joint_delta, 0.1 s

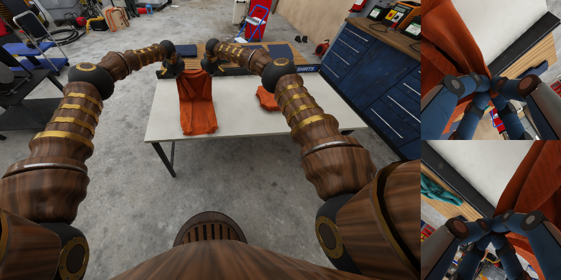R joints 9 90 -102 42 72 -49 -47, 1090 -89 270, 65 0 -76, -1 100 -1, 0, tips 0 -8 179, 13 -1 175, -2 11 180, -12 2 179. L joints 15 92 -106 48 74 -47 -44, 1086 146 272, 65 1 -76, -2 100 0, 5, tips 0 12 179, 13 -1 179, 0 -13 180, -13 -2 180. Torso joints 395. Base. Head -5 55. Camera 115 -5 808, 57 -5 -82, -9 -100 0

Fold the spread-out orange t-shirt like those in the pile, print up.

R552514485616452496585500t500532476i466501473m502455462r542498465 L541516488601451497583495t500468477i456501463m500545462r545501463 B500500500 E499500
